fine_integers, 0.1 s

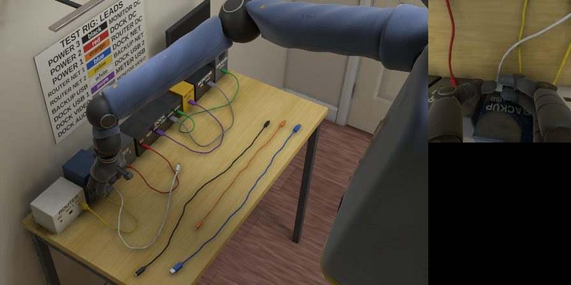R 903 -12 44, 25 -12 -96, 5 99 -11, 4, tips 0 -17 160, 15 6 160, -15 14 160. Base. Camera -12 810 1370, 39 -61 -69, -84 -55 0
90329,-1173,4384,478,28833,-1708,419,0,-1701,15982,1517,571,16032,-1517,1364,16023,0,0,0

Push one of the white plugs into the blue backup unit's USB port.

90833,-1179,4359,505,28804,-1723,0,0,-855,15487,1517,68,15745,-1517,701,15726,12,-1,0
